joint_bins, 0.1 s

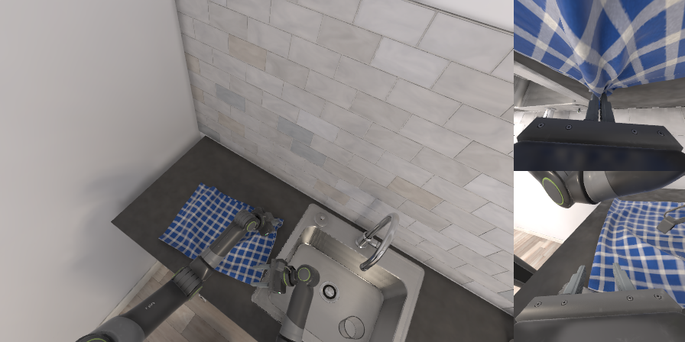R joints 44 -7 64 58 -109 96, 535 60 219, -37 75 -55, 89 45 0, 50. L joints 47 5 61 24 -65 -22, 768 118 203, 60 -35 -72, 50 87 0, 3. Torso joints 760. Camera 313 -25 1267, 49 28 -83, 56 -83 6

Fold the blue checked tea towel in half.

134 128 114 126 130 119 108 126 127 132 127 126 129 10 128
